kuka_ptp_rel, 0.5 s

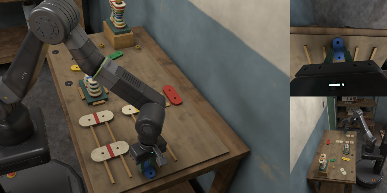R joints 34 45 78 0 57 -133, 477 -358 28, 0 0 -100, -99 -17 0, 31. Torso joints 372. Camera 250 -843 823, 29 69 -67, 93 -36 4

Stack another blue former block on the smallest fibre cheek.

PTP_REL {A1 -4.75, A2 -8.95, A3 5.77, A4 0.04, A5 3.22, A6 5.44}
GRIP(17.6)
